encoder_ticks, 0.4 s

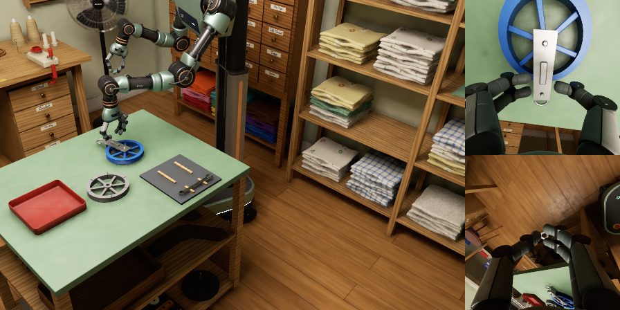R joints -8 11 125 9 -95 -156, 441 -272 138, 37 -1 -93, -88 30 -36, 2, tips 0 -11 145, 12 9 147, -12 8 146. L joints 33 3 64 3 -96 -151, 588 267 75, 0 0 -100, 86 50 1, 32, tips 0 25 129, 12 -24 131, -12 -24 130. Torso joints 786. Base. Camera 923 1917 1087, -40 -73 -56, -89 46 4
1961,2176,3471,2154,968,269,2,0,-11,145,12,9,147,-12,8,146,2419,2086,2779,2077,950,326,32,0,25,129,12,-24,131,-12,-24,130,786,0,0,2048

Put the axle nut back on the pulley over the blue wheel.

1961,2176,3472,2154,968,269,0,0,-6,143,12,6,146,-12,3,144,2244,2113,3135,2114,862,489,32,0,25,130,12,-24,130,-12,-24,130,786,0,0,2048
